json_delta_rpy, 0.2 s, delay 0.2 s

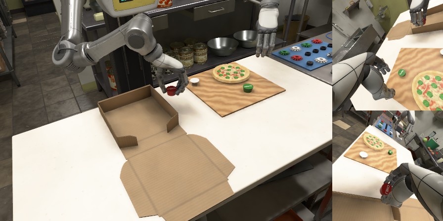R 642 -102 105, -2 -9 -100, 32 94 -10, 31, tips 15 27 134, 25 74 136, 7 75 136, -11 69 131. L 672 281 163, -6 4 -100, -76 64 7, 53, tips 13 -16 134, 25 -85 136, 6 -85 135, -11 -87 131. Base. Camera 1325 -444 579, -73 34 -60, 47 88 -8

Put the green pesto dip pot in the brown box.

{"right": {"position": {"x": -26.7, "y": -45.3, "z": 2.1}, "rotation": {"roll": -0.1, "pitch": -0.1, "yaw": 1.6}, "grip": 0.16}, "left": {"position": {"x": 4.1, "y": -11.3, "z": -13.9}, "grip": 0.52}}
